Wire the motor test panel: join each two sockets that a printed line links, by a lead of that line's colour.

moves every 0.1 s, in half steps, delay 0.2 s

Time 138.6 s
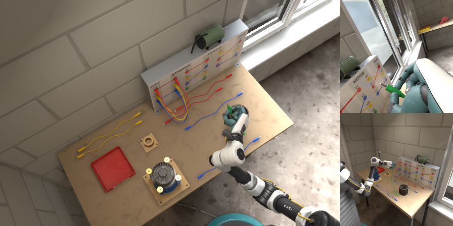C567 R551770368464545582586481548001t520534606i519555608m506545563r490543556l478542551e590812284

hold
R502496496
hold
hold
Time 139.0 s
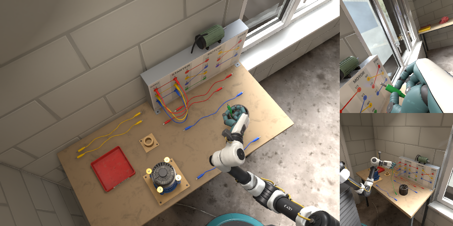C567 R551770368464545582586481548001t520535606i519556608m506545563r490543556l478542551e590812284

hold
hold
B500499501
B499492507
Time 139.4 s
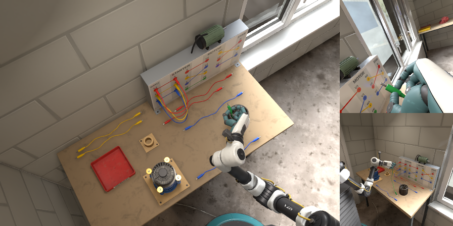C567 R551770368464545582586481548001t520535606i519556608m506545563r490543556l478542551e590812284

B499482516
B499471526
B499463532
B498461534
